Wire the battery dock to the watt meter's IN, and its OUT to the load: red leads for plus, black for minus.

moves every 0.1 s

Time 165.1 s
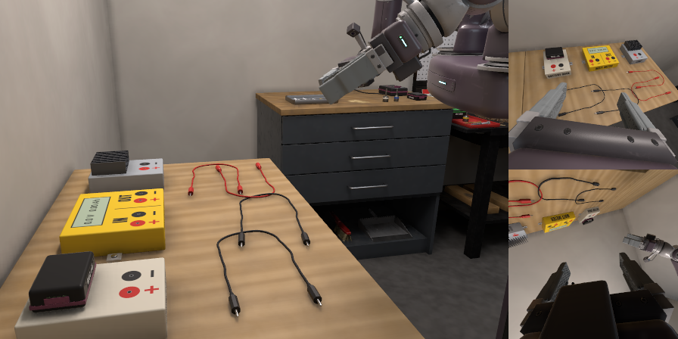C518 R547527499440524424573478436094e593447537 L526523411422560517522501597094e587421412

hold
R501500500 L501499500 B504500504
B514500514
B527499528
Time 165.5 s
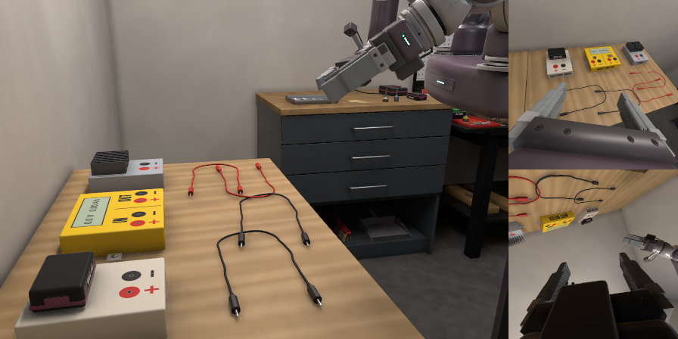C518 R546527498441524423575479437094e589447537 L526522410421560516521501598094e586421411

B540499541
B550500550
B557501557
L498501499 B560501562
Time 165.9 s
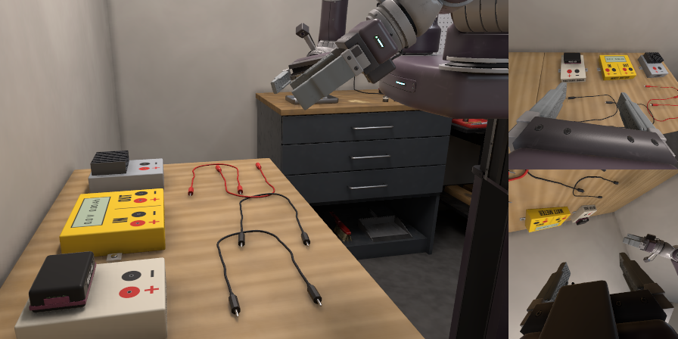C518 R516528488456524414584478451094e559447534 L512522398420560502504501600094e574421409

B560501562
B557501559
B551500552
B542500543
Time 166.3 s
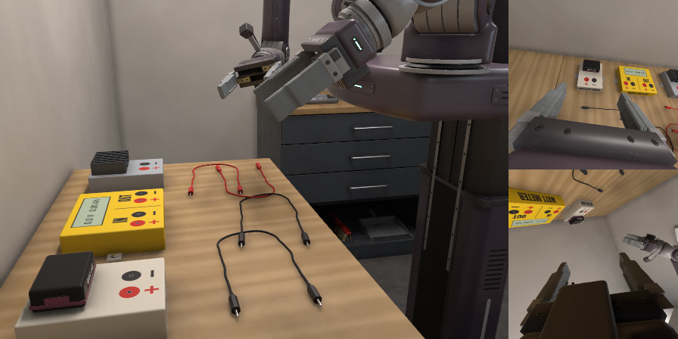C518 R491528471471524407591478466094e524447524 L501523382421560489487501599094e560421404

R503498500 B530500531
B517500517
hold
hold
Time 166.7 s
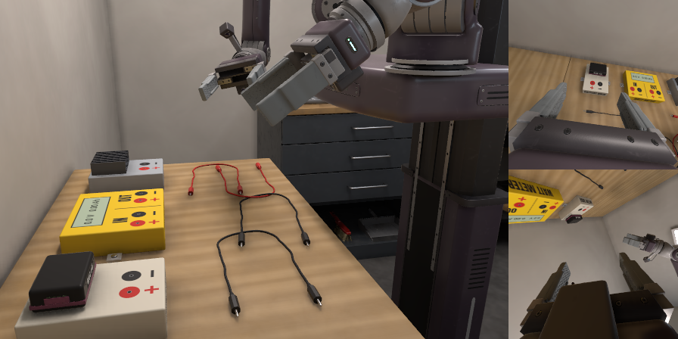C518 R485527466475524406593478470094e512446519 L500523377421560485482501598094e556421402

hold
hold
hold
hold
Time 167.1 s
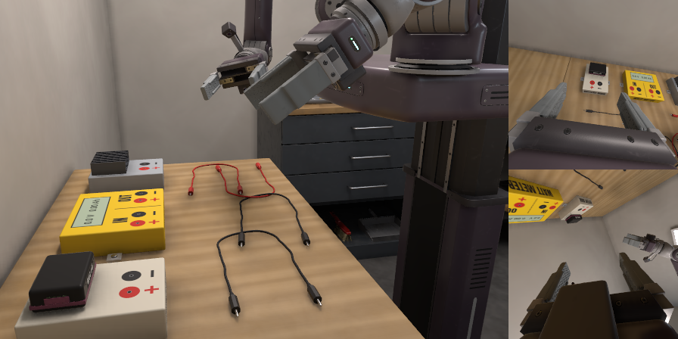C518 R485527467475524406593478470094e512446519 L500523378421560485482501598094e556421402

hold
hold
hold
hold
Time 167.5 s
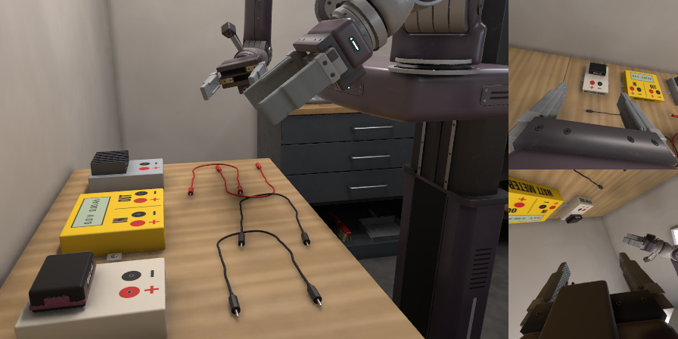C518 R485527467475524406593478470094e512446519 L500523378421560485482501598094e556421402

R500503502502499500472
R501510505505497500500
R503523512511493501500
R504537521518489502500
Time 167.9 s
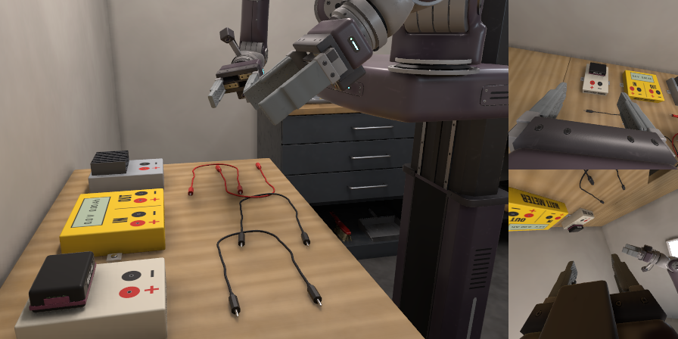C518 R486535470482535408595483474066e511447520 L500523378421560485482501598094e556421402

R505549531522488502500
R505556537523488503500
R506558538524486504500
R506558536524483505500
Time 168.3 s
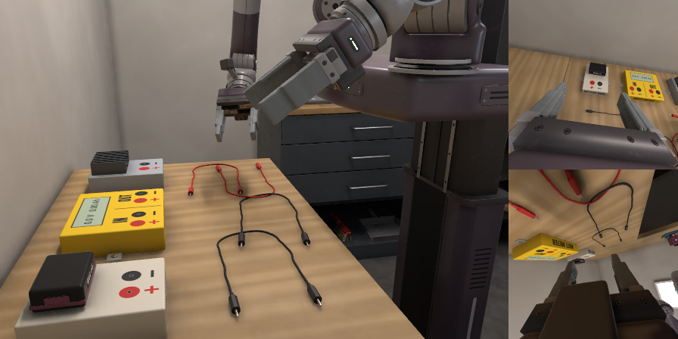C518 R488556484494560420599493487066e506455526 L500523378421560485482501598094e556421402

R505555528521482505500e491526499 Le500500499
R504551518517484505500
R503540509511490503500
R502526504
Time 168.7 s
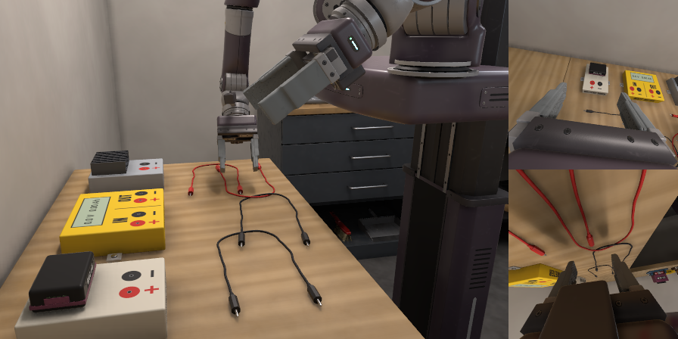C518 R489579493506577437600499509066e501467525 L500523378421560485482501598094e556421402

R501513502
R500504501501500501500
hold
hold
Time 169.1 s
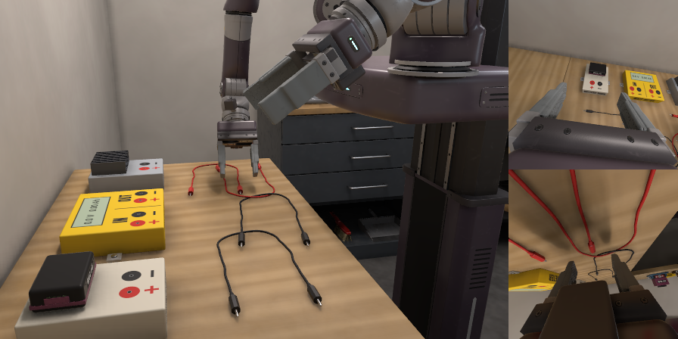C518 R489582493506578437600500509066e500469526 L500523378421560485482501598094e556421402

R501500499
hold
R501500500500500500467
R501503500
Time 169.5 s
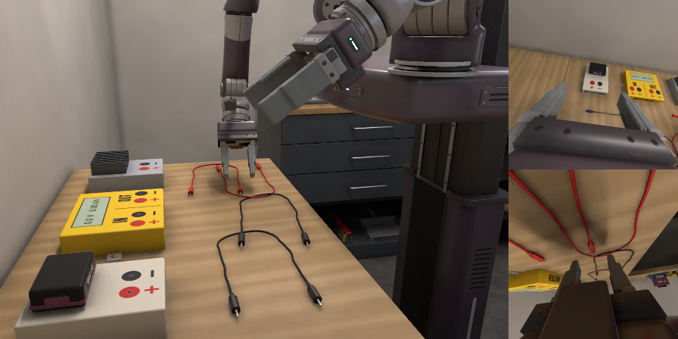C518 R489582493506578438600500509037e500470525 L500523378421560485482501598094e556421402

R502507500500501500500
R502510500
R501512500500501500500
R500512500
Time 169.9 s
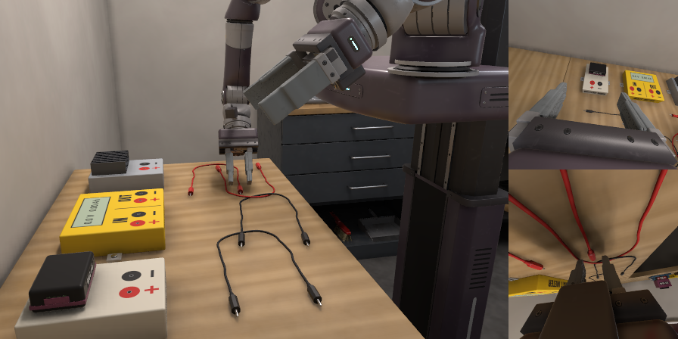C518 R490587493505578437600500508033e501474525 L500523378421560485482501598094e556421402

R501510500
R501506500
R500503501
hold
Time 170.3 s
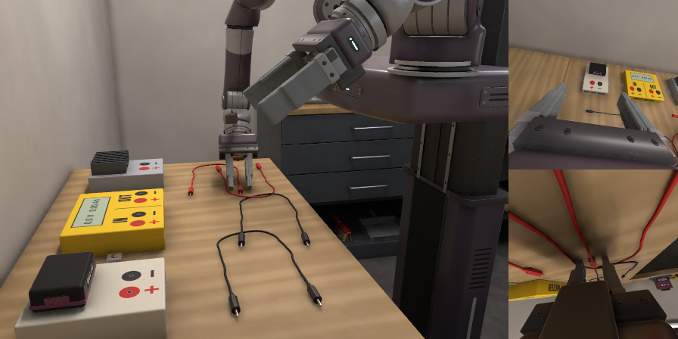C518 R490590493505578437600500508033e501477525 L500523378421560485482501598094e556421402

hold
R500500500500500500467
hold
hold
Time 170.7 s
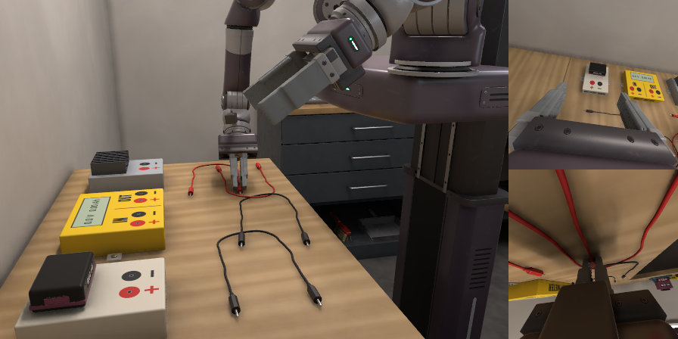C518 R489590493505578437600500508011e501477526 L500523378421560485482501598094e556421402

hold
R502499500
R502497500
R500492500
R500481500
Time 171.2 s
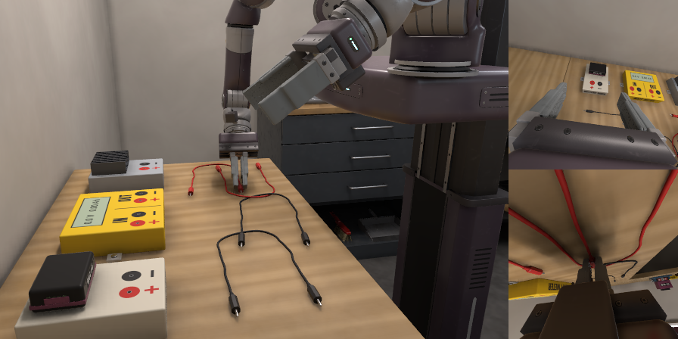C518 R490589493505578437600500508011e501476525 L500523378421560485482501598094e556421402

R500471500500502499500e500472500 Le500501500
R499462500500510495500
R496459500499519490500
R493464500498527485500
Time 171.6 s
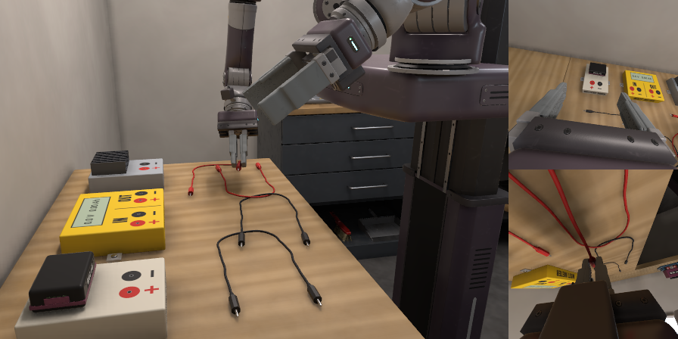C518 R489575493502578438600495497012e504461525 L500523378421560485482501598094e556421402

R489472501498533481500
R485484502497535480500
R481493503496535480500
R478498505495535480500
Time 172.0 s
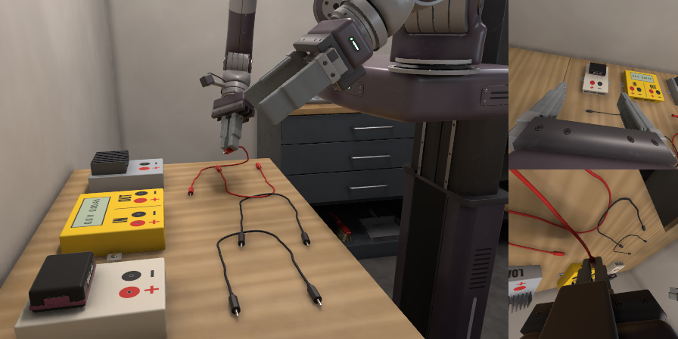C518 R482565494491576436577464447011e503455526 L500523378421560485482501598094e556421402

R476499505495534480500
R475499505495534481500
R475499505494533481500
R475499505492533481500
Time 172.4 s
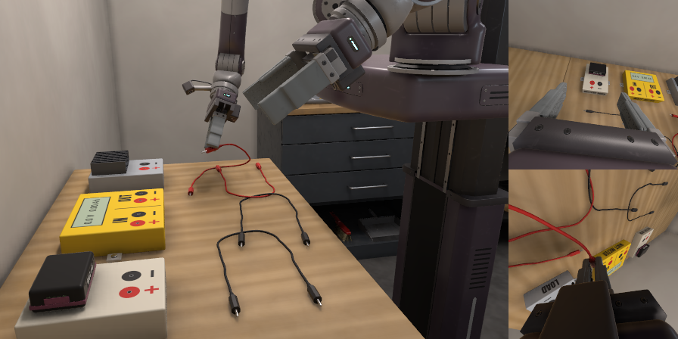C518 R471565496481575436528442424011e498455528 L500523378421560485482501598094e556421402

R475499505492533481500
R475499505491533482500
R476499505490532482500
R476499505489532482500
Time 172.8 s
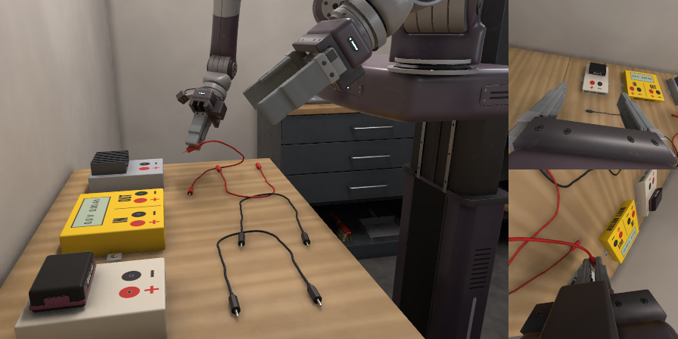C518 R460565498471572437473431433011e494457529 L500523378421560485482501598094e556421402

R475499505489532482500
R475498505488531482500
R475498505487531482500
R476499505486531482500
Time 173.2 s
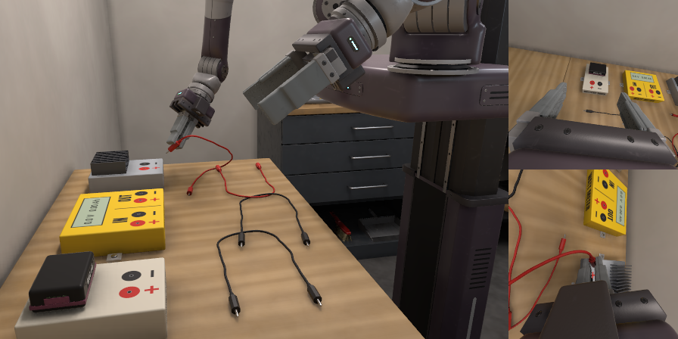C518 R449565500462570440429436470011e489458530 L500523378421560485482501598094e556421402

R476499505485530483500
R477499505484530483500
R478499505484530483500
R480498504483530484500
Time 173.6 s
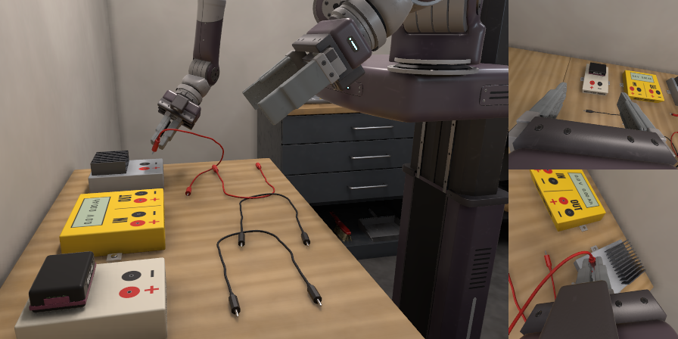C518 R438565502453567442412457521011e485460530 L500523378421560485482501598094e556421402

R483498504483530484500
R488499503482529484500
R492500503482527486500
R495506502486521489500
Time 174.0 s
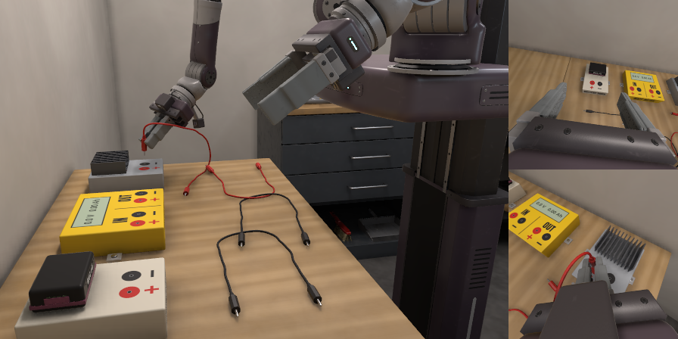C518 R432565504445564447425489565011e483462530 L500523378421560485482501598094e556421402

R497510501491514493500
R500512500495507497500
R501511500
R502506500
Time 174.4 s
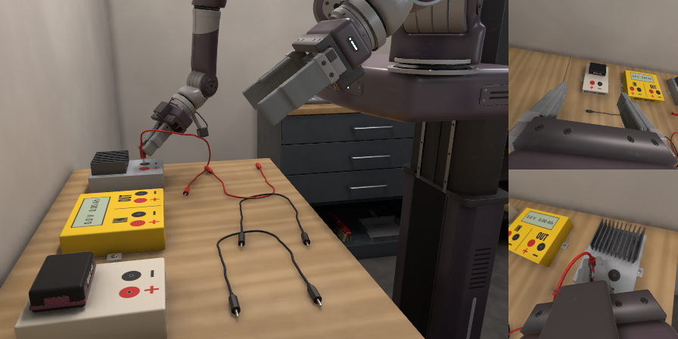C518 R431569504442563448433500575011e481467530 L500523378421560485482501598094e556421402

hold
R501499500
hold
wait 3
R502498500
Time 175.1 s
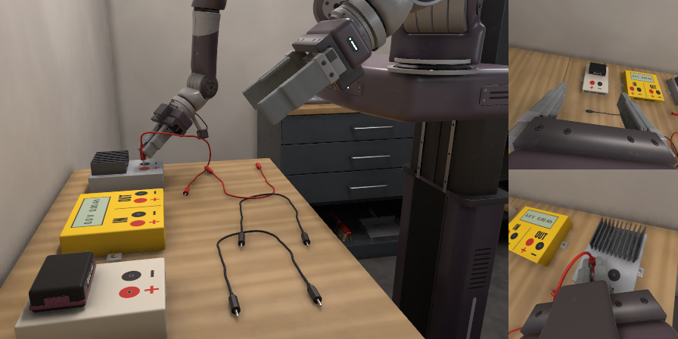C518 R431571504442563448433500574011e481467530 L500523378421560485482501598094e556421402

hold
hold
hold
R501500500
R500502501
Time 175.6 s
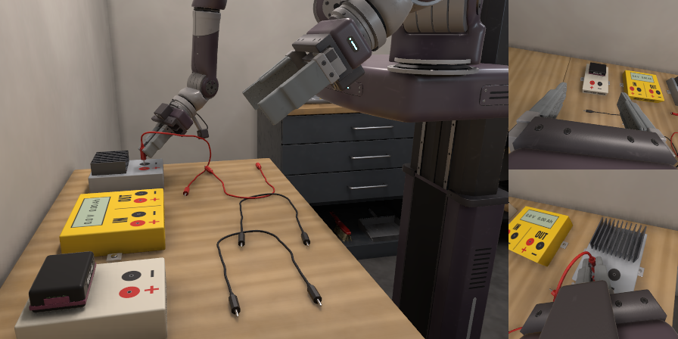C518 R431571504442563448433500574011e481467530 L500523378421560485482501598094e556421402

R500503502
R501503501
R501504500
R501504500
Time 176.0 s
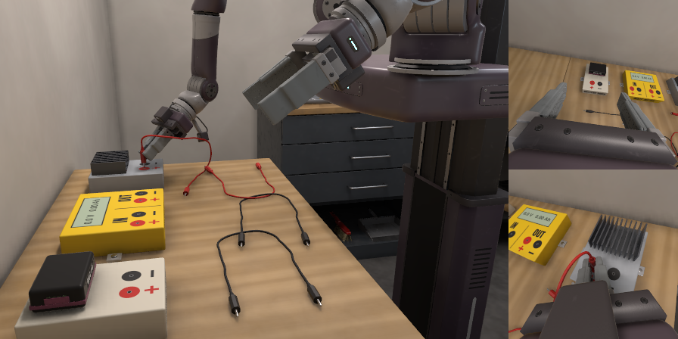C518 R431573504442563448433500574011e481469530 L500523378421560485482501598094e556421402

R501504500
R501504500
R502504500
R502504500
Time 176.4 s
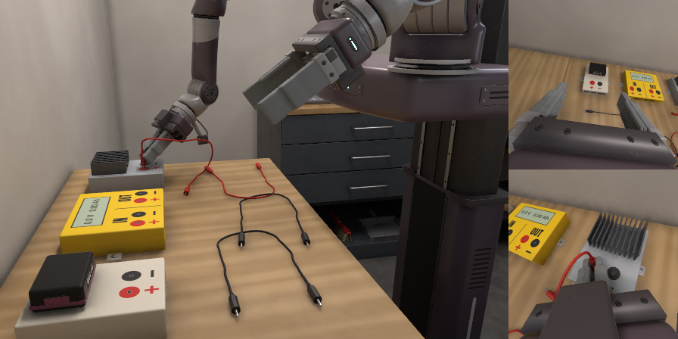C518 R431574505442562448433500574011e480471531 L500523378421560485482501598094e556421402

R502505500
R502505500
R502506500
R502507499
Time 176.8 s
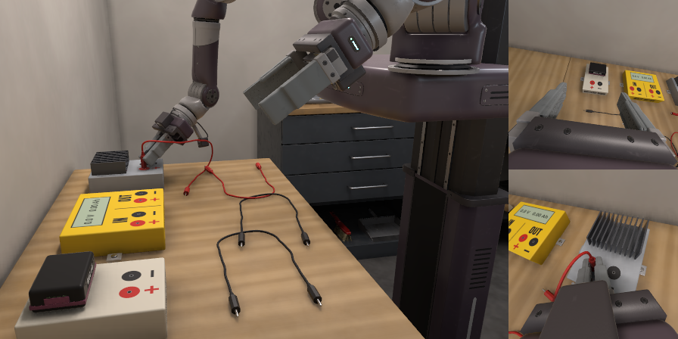C518 R431576505441562448433499574011e480473531 L500523378421560485482501598094e556421402

R502508499
R502508499
R502508499501500498500
hold
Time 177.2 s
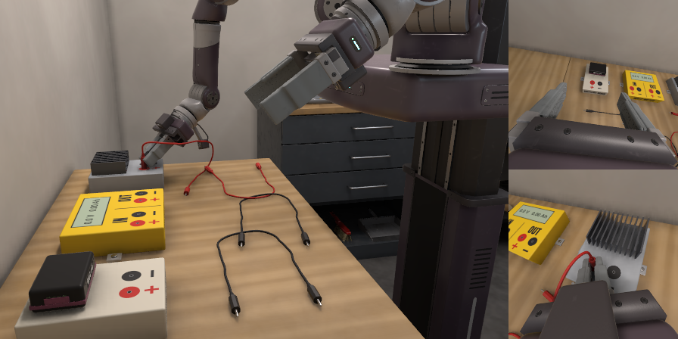C518 R431577505440561448433499575011e480474531 L500523378421560485482501598094e556421402

R502507499
R502505499
R502502499
R502500499
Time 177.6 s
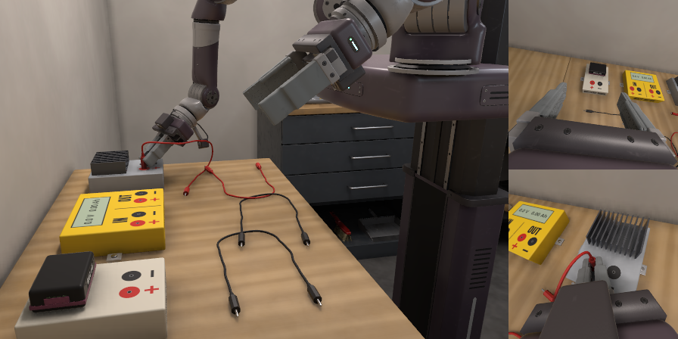C518 R431577505441562448433500575011e480474531 L500523378421560485482501598094e556421402

R502497499
R502496499
hold
hold
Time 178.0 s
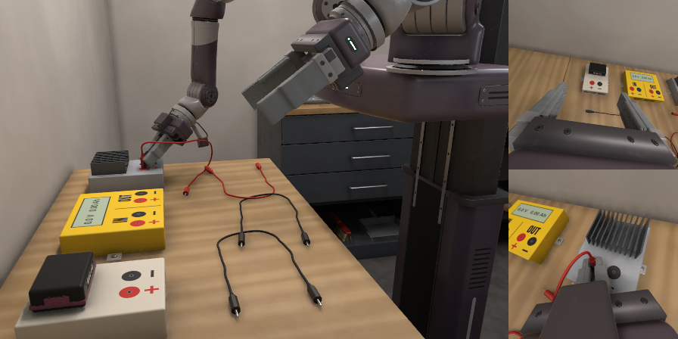C518 R431576505442563449434500575011e480473530 L499523378421560485482501598094e556421402

R502498500500500500500
hold
hold
hold
R501499500500500500500
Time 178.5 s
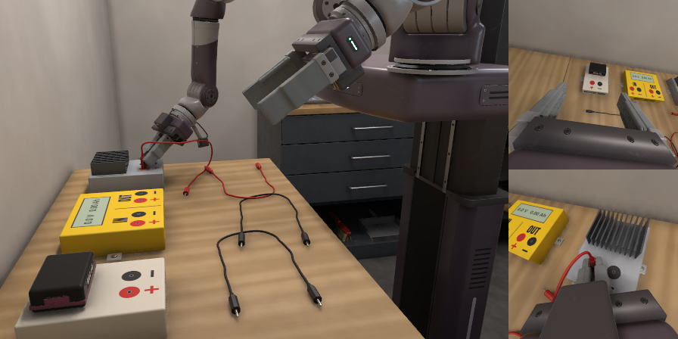C518 R431576505442563449434500575011e480473530 L500523378421560485482501598094e556421402

hold
hold
hold
R501499500500500500520
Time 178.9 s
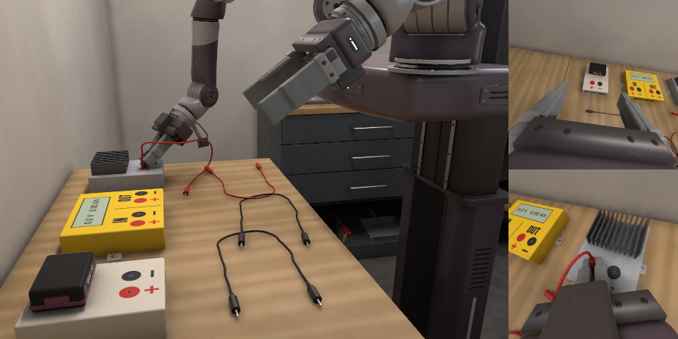C518 R431576505442563449434500575011e480473530 L500523378421560485482501598094e556421402

hold
hold
R502496501
R504492502
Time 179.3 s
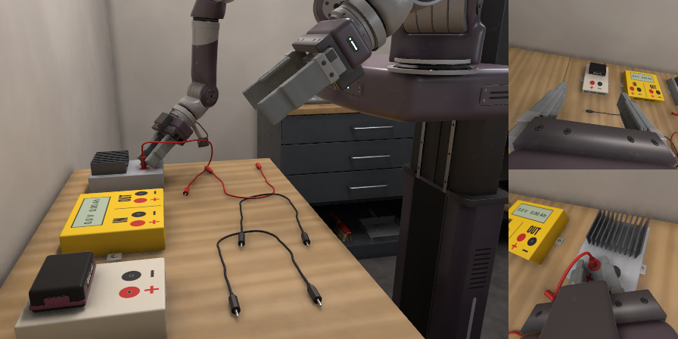C518 R431576505442563449434500575031e480472531 L500523378421560485482501598094e556421402

R508483505499502500500
R513474510499504500500
R515468514500505500500
R515467515500505501500
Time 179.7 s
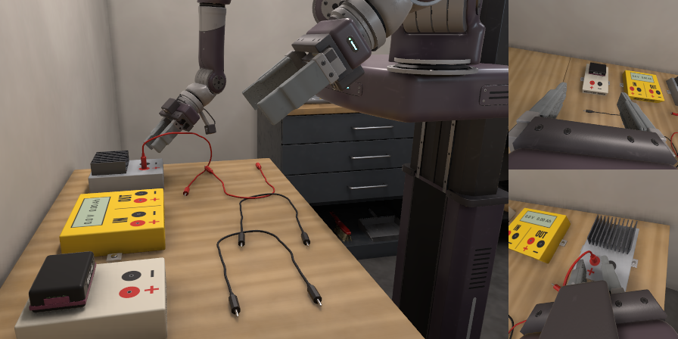C518 R436566509439563452438500578031e485462533 L500523378421560485482501598094e556421402

R513475512502507499500
R508486507503509495500
R505495503505512492500
R504500501506514489500
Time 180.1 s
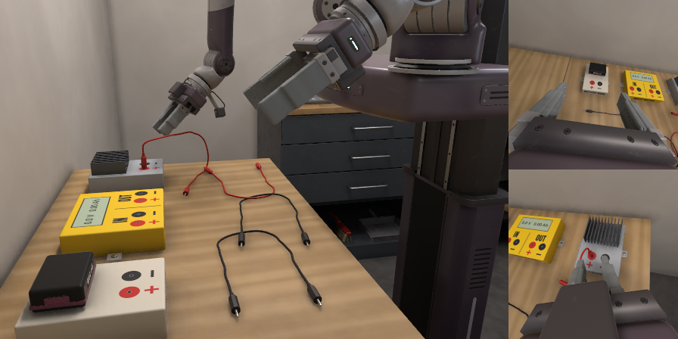C518 R439559513437569463449500586031e490452530 L500523378421560485482501598094e556421402

R506502498506516487500
R508502496505516486500
R510501495504516486500
R510501494503517485500
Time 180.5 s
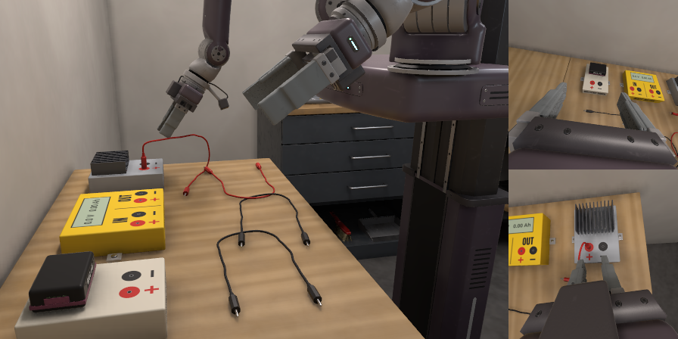C518 R442560511446582483472501596031e491446519 L500523378421560485482501598094e556421402

R510501492502518484500
R511501491501518484500
R511500491499518485500
R510500492498517486500
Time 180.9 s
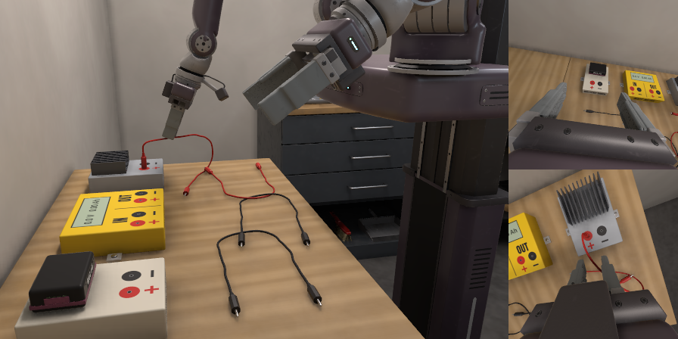C518 R446561508462592495496504600031e492442510 L500523378421560485482501598094e556421402

R509500493498516487500
R509500493497517487500
R510500492495517486500
R510500490494518486500
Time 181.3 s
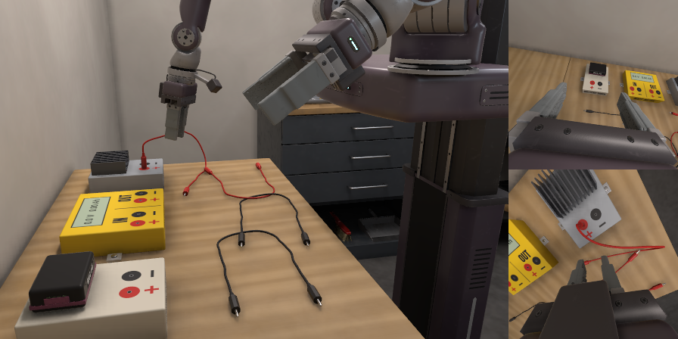C518 R449561505481598499523506597031e489442507 L500523378421560485482501598094e556421402

R510500488492522484500
R511499487490526482500
R511498486488529482500
R510499486486531483500
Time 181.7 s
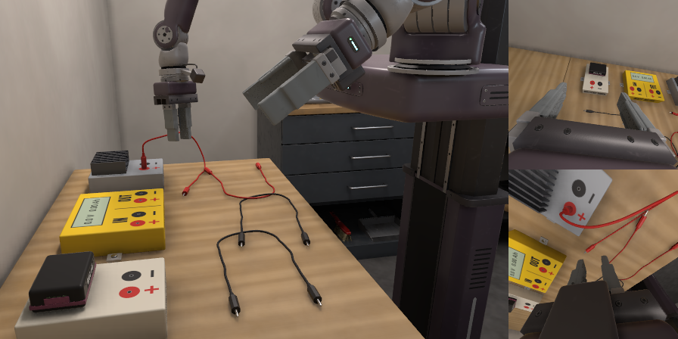C518 R454561498506599485562508578031e486444509 L500523378421560485482501598094e556421402

R509503487484532483500
R507509487482532484500
R504518489481533487500
R502527491481533489500
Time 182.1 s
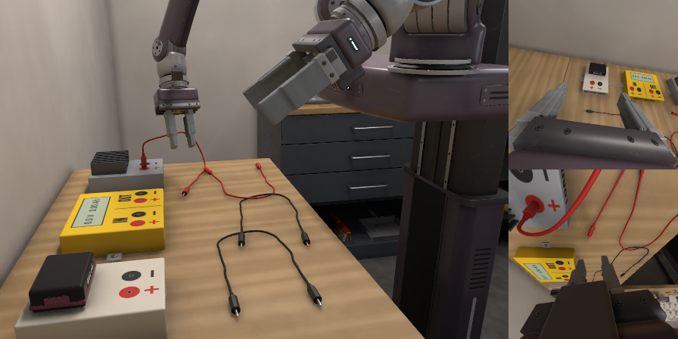C518 R457565492514588455593504537031e481453516 L500523378421560485482501598094e556421402

R500532494483529493500
R500532497486523496500
R501525500492513498500
R502518501
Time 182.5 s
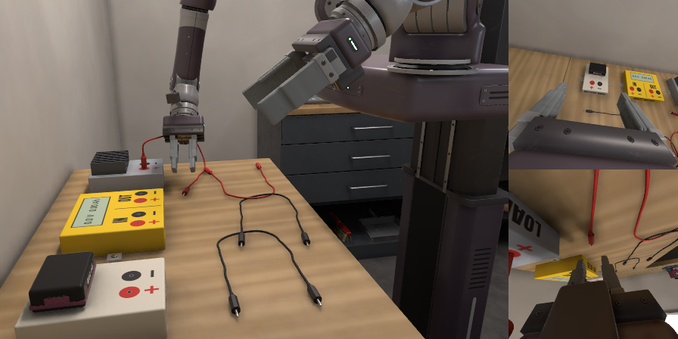C518 R457578490503576435600500505031e477469524 L500523378421560485482501598094e556421402

R502510501500501500500
hold
hold
hold
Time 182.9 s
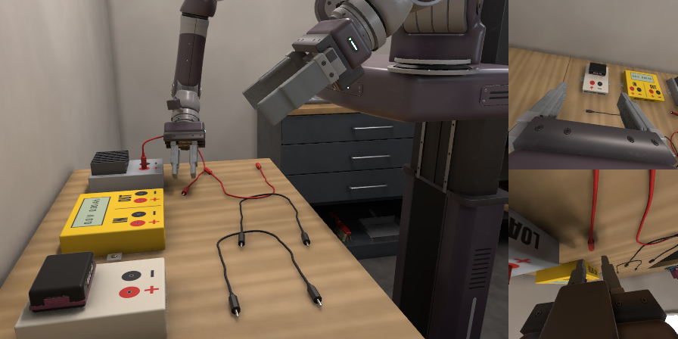C518 R457581490503576435600499504031e476472525 L500523378421560485482501598094e556421402

hold
R501502501500503500500
R502505501501505501500
R502508501501506501500
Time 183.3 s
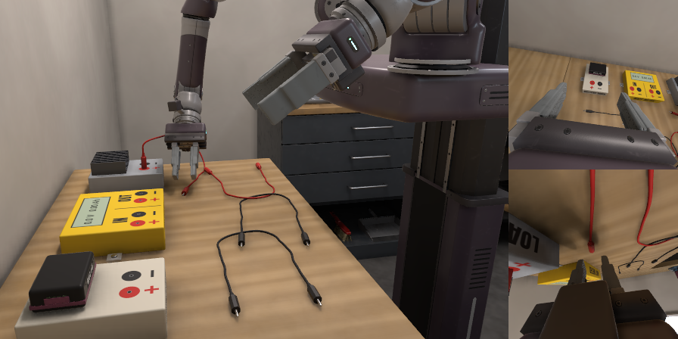C518 R457582490500576435600500500031e477472525 L500523378421560485482501598094e556421402

R502510501500506500500
R501511501500504500500
R501511501500502501500
R502510501
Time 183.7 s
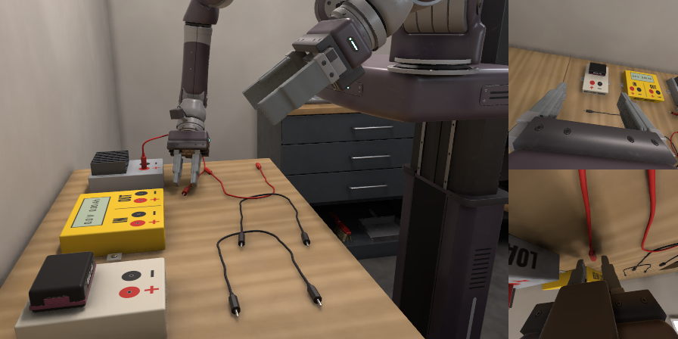C518 R457587491496576435600500494031e477477525 L500523378421560485482501598094e556421402

R501507501
R501504500
hold
hold
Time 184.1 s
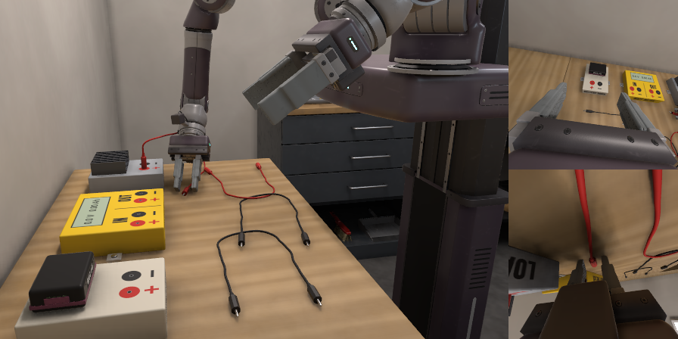C518 R457590491496576435600501494031e477479526 L500523378421560485482501598094e556421402

hold
R500499500500500500469
hold
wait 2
R501498500
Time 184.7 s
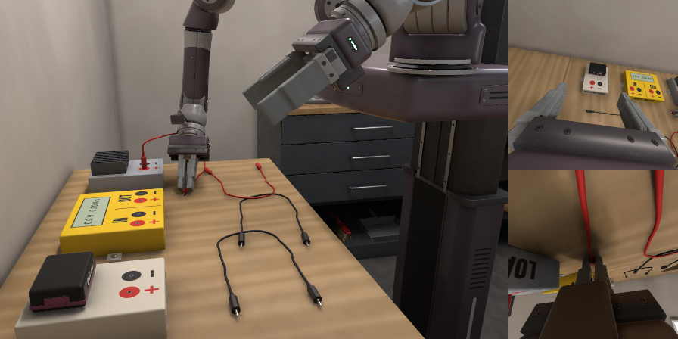C518 R457590491496576435600500494011e476479526 L500523378421560485482501598094e556421402

R501495500
R501487500
R502476500501500500500
R502466500504496501500
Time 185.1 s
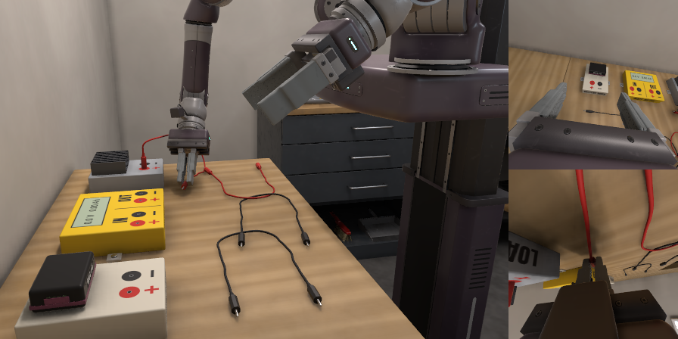C518 R457584491495576436600501493011e478473525 L500523378421560485482501598094e556421402

R502459499508489503500
R502458496513482505500
R501461492517476509500
R498469488518472513500
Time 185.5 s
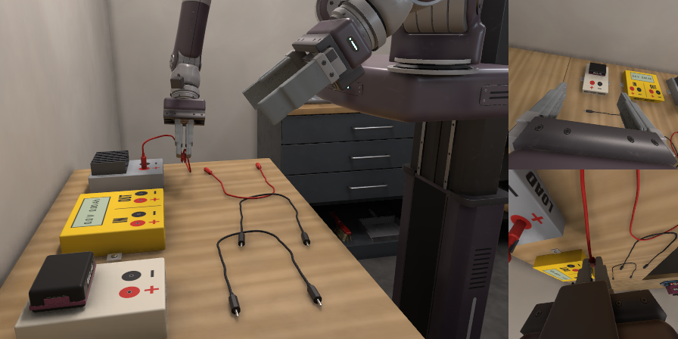C518 R457567489501587451598509518011e483453516 L500523378421560485482501598094e556421402

R496480483518470516500
R494490478518470518500
R491496475517470521500
R490500472516471523500
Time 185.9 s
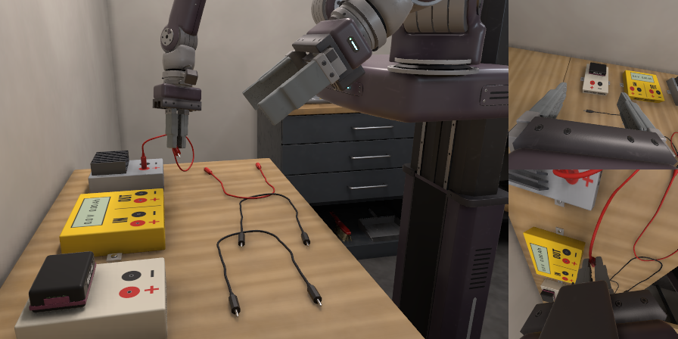C518 R454561480493597475575522563011e489444500 L500523378421560485482501598094e556421402

R490500471515472524500
R489498470515473525500
R488498470514475525500
R488497470513477524500
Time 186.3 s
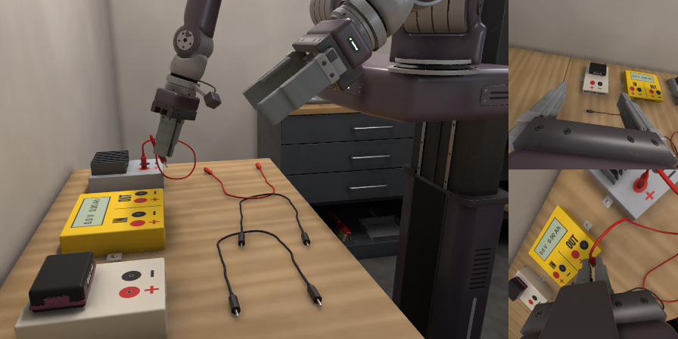C518 R450561468468594488539524589011e496445486 L500523377421560485482501598094e556421402

R489497472512478524500
R490497476511479524500
R491497480510481523500
R494499485509483521500
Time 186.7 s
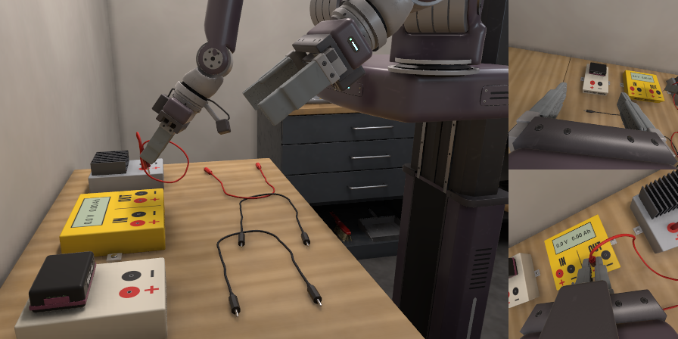C518 R444560454437577489497512599011e501451476 L500523377421560485482501598094e556421402

R496502491507486519500
R498510496505490513500
R499519500504495506500
R500523502
